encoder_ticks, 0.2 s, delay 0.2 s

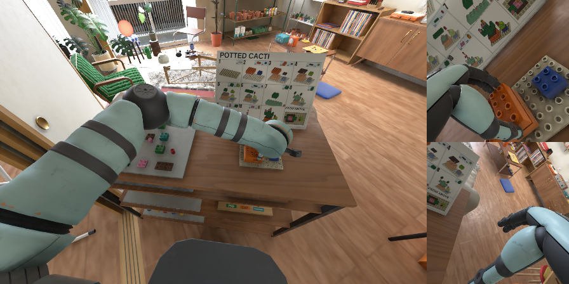R joints 114 97 -68 107 -132 123 -164, 449 -368 377, -7 4 -100, 90 -42 -8, 81, tips 13 -10 103, 18 89 104, 3 90 105. L joints 101 15 -91 88 82 -93 132, 490 -111 49, 0 -1 -100, -100 -2 0, 57, tips 13 -4 105, 20 -73 105, 5 -74 105. Torso joints 230. Base. Head 7 43. Camera 148 8 498, 62 9 -78, 12 -99 -2
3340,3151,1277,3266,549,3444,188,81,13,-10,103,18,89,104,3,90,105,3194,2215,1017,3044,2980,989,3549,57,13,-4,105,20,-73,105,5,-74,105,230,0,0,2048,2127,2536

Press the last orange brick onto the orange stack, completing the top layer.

3339,3145,1274,3258,548,3444,184,81,13,-10,103,18,89,104,3,90,105,3175,2204,1008,3024,2956,1005,3540,43,16,-44,96,18,-52,102,4,-54,101,230,0,0,2048,2128,2535
